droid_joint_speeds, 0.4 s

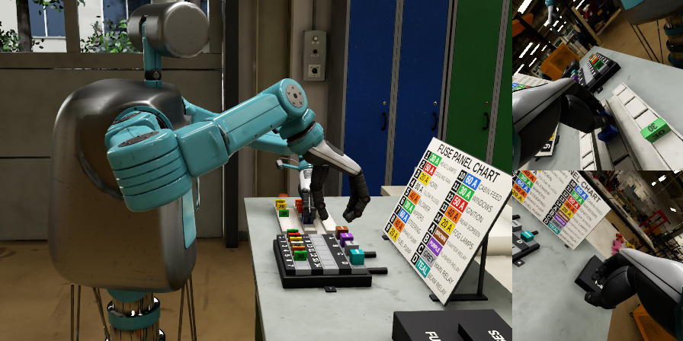R joints 119 83 -93 133 -104 78 -129, 417 -327 245, 0 0 -100, 100 1 0, 27, tips 15 26 124, 21 68 126, 4 68 125. L joints 58 59 -61 87 117 -68 -78, 458 266 41, 0 -17 -99, -1 99 -17, 4, tips 15 -38 124, 21 -57 125, 4 -57 125. Torso joints 316. Base. Camera 219 -1284 559, 6 97 -24, 100 -6 1

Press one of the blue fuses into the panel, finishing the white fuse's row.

[0.00, 0.00, 0.00, 0.00, 0.00, 0.00, 0.00, 0.72, 0.000, 0.000, 0.000, 0.000, 0.000, 0.000, 0.000, 0.000, 0.000, 0.16, 0.07, 0.08, 0.22, -0.01, -0.10, 0.31, 1.00, 0.000, 0.000, 0.000, 0.001, 0.003, -0.002, 0.000, 0.000, 0.000, 0.000, 0.000, 0.000, 0.000]
